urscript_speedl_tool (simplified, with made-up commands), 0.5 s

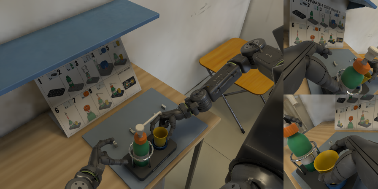R 50 709 507, -39 49 -78, -89 0 45, 45, tips 12 9 104, 20 66 105, 5 66 105, -8 35 47, -18 35 43. L -93 634 391, 73 48 49, 55 0 -83, 78, tips 13 6 104, 20 -84 106, 5 -85 105, -9 -34 56, -18 -32 50. Base. Camera 800, -2 70 71, 100 3 0

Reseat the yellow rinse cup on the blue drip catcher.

right: speedl(in_tool([-0.001, 0.000, 0.001, 0.00, 0.00, 0.00]), a=5)
right: rq_move(94)
right: set_thumb([0.000, -0.033, 0.002])
right: set_index([0.002, 0.021, 0.002])
right: set_middle([0.001, 0.021, 0.004])
right: set_ring([0.000, -0.002, 0.000])
right: set_little([0.000, 0.000, 0.000])
left: speedl(in_tool([0.000, 0.000, 0.000, 0.00, 0.00, 0.00]), a=5)
left: rq_move(9)
left: set_thumb([0.000, 0.000, 0.000])
left: set_index([0.000, 0.000, 0.000])
left: set_middle([0.000, 0.000, 0.000])
left: set_ring([0.000, 0.000, 0.000])
left: set_little([0.000, 0.000, 0.000])
set_base([0.000, 0.000, 0.000])
